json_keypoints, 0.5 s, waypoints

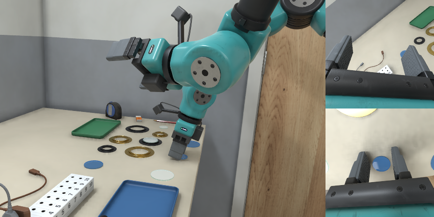R 673 8 17, 24 9 -97, 31 -95 -1, 42. L 649 264 279, 99 -10 -13, -16 -80 -58, 94. Camera 283 725 333, 52 -82 -23, -84 -54 6
{"right": {"points": [643.4, -2.4, 133.2, 663.0, 37.7, 17.5, 682.4, -21.5, 17.1]}, "left": {"points": [530.9, 276.4, 294.2, 640.4, 218.7, 245.8, 658.3, 310.2, 311.4]}}

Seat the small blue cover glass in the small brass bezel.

{"right": {"points": [645.1, -4.0, 145.3, 665.7, 31.3, 29.5, 681.9, -18.4, 29.1]}, "left": {"points": [531.1, 276.7, 293.5, 640.5, 219.0, 245.1, 658.4, 310.5, 310.8]}}
